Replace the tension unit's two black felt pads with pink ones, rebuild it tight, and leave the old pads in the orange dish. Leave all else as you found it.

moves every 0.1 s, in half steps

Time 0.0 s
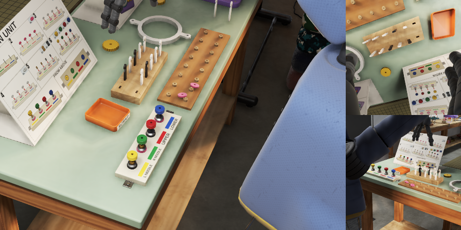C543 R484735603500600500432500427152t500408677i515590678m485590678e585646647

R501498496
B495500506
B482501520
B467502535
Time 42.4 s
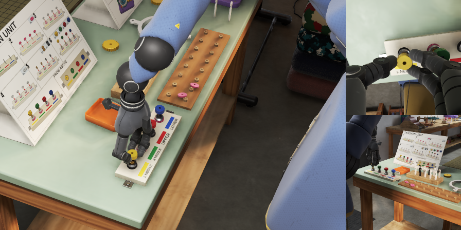C543 R490784512500600501545500589017t500479676i515519678m485518678e557633575

R503496497500398500500e516474461
R503496499500398500500
R504496499500396500500e515474457
R503498499498396499500
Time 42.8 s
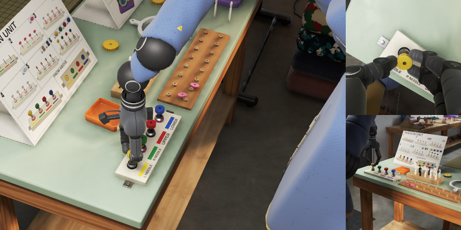C543 R490784512500600501471499596017t500479676i515519678m485518678e560627566

R503498499500402500500
R502498501500408500500e513484458
R500496500500416500500e509488469
R501498498500444500500
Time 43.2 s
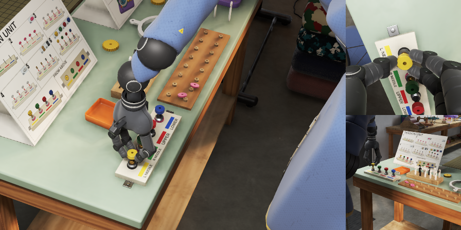C543 R490784512500600501422500563017t500479676i515519678m485518678e563623557

R501498498500478500500e495504507
hold
R500498500500500500500
hold
R501498498500500500500
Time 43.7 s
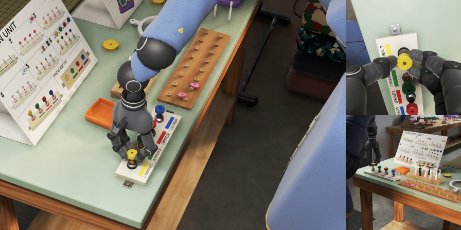C543 R490784512500600500416500555017t500479676i515519678m485518678e563623558

R501494498
R503492499e495506520
R503488499e494510530
R503490499e494510528
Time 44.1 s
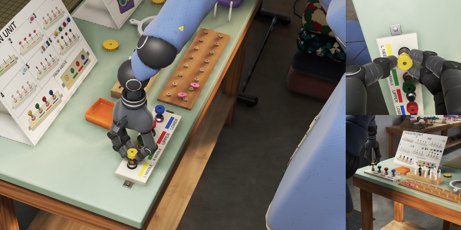C543 R490783512500600500416500555017t500479676i515519678m485518678e563624561

R501490498e497506516
R501488496
hold
R501496498
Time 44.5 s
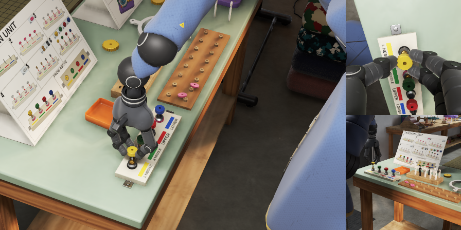C543 R490781512500600500416500555017t500479676i515519678m485518678e563624563

hold
hold
R503476499
R501454496500506500500
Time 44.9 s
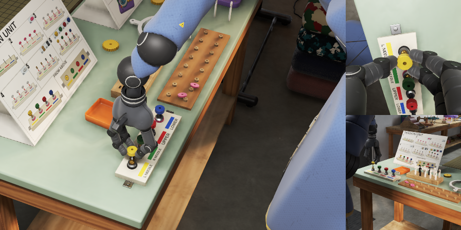C543 R490780512500600500416500555017t500479676i515519678m485518678e564623563

R498450489500538500500
R493462478500574500500
R487474466500592500500
R484484456500598500500e471528509
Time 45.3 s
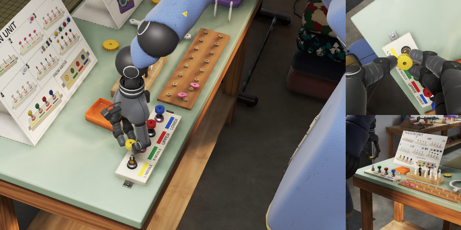C543 R489771508500600500449500586017t500479676i515519678m485518678e565624568

R485492452501600498500e465532502
R486494450502600501500
R485500452502600501500
R484506454500600500500
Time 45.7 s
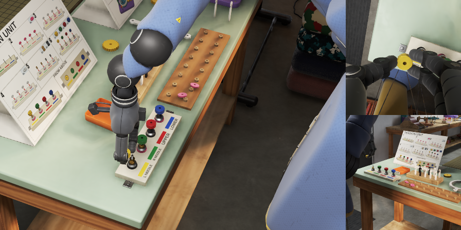C543 R486770499500600500511500599017t500479676i515519678m485518678e557631568

R486514457500600500500
R486522461502600501500e451552500
R489532466502598501500e451554500
R493538472502600501500e450560508
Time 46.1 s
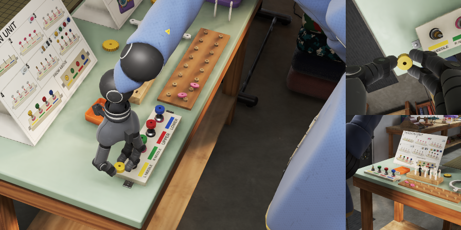C543 R482775490501600500580499559017t500479676i515519678m485518678e547642569

R495544479499600502500e452566515
R497546484499600502500
R501546492502600501500
R501546496502594501500
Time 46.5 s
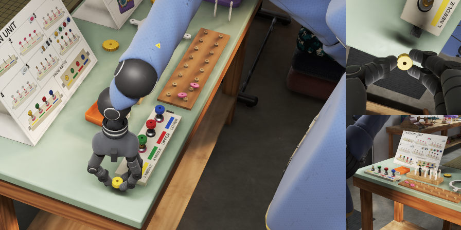C543 R481784487500600500600500499017t500479676i515519678m485518678e537656572

R501550496500560500500
R501552498500522500500t500510497m500492497e477540505
R503542499e486524497
R503526499
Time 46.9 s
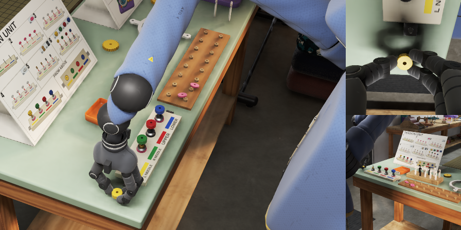C543 R481796487501600500593499464017t500479677i515519678m485518678e532665573

R503512497
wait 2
Rt500505499i500496499m500496499
Rt500501500i500499500m500500501
Rt500499500i500502500m500502500
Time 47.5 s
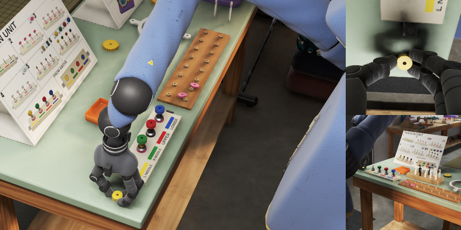C543 R481797487500600500593500464018t500478677i515519678m485519678e532666573

Rt500497500i500503500m500503500
Rt500496500i500504500m500504500
Rt500491500i500508500m500509500
Rt500487500i500510500m500510500
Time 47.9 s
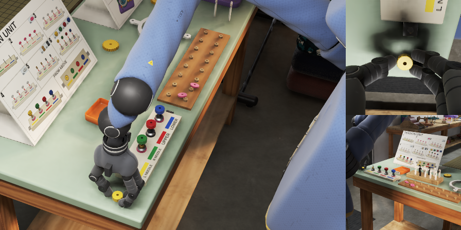C543 R481797487500600500593500464027t500475677i515524678m485523678e532666573

Rt500487500m500509500
Rt500491500
hold
Rt500501500
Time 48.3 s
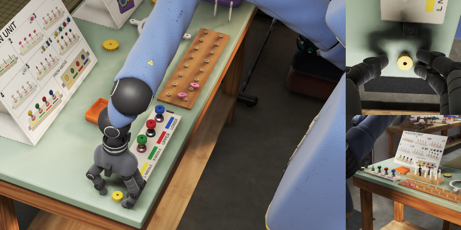C543 R481797487500600500593500464047t500462677i515532678m485531678e532666573

Rt500503499i500497499m500498499
Rt500508499i500495499m500495499
Rt500510498i500492498m500492498
R502488501t500509498i500494499m500494499
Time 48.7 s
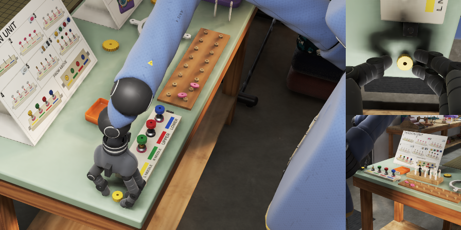C543 R481797487501600500593500464036t500469675i515527677m485527677e532666573

R502472501t500498501i500505501m500505501
R503454499
R501442498i500506501m500506501
R501436498
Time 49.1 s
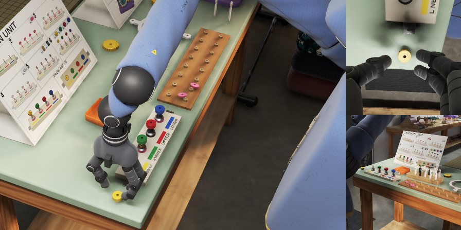C543 R481787487500600500593500464041t500468676i515531678m485531678e534661574

R502436501
R507438511500522500500e522470516
R514440533500560500500e523482542
R522452557500588500500e522500569
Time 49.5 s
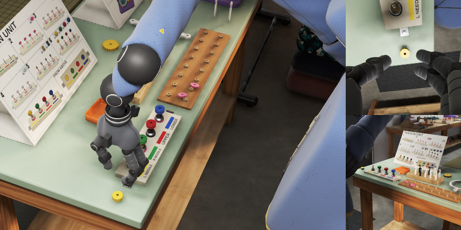C543 R483775491500600500580500440042t500467676i515531678m485531678e539655578

R528470576500598500500e522516586
R534484584501602498500e521526595
R535494587501602498500e524530593
R536498585501602498500e527528590
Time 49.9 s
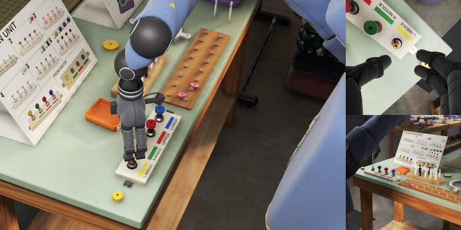C543 R489772509499600499518499402042t500467676i515531678m485531678e545659598

R536500585503602499500
R534498584503602499500e532526582
R534500584501600498500e550494569
R532498582501598498500e565462551
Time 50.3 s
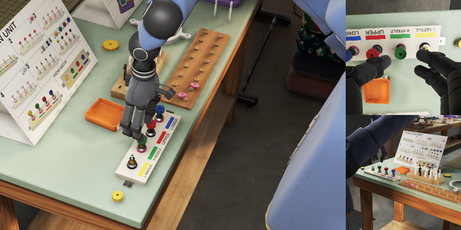C543 R496772528500600499447499415042t500467676i515531678m485531678e553662616

R533496580501596498500e566462547
R530498570501586498500e562464539
R523498555500568500500e549474530
R513498534500546500500e529492521
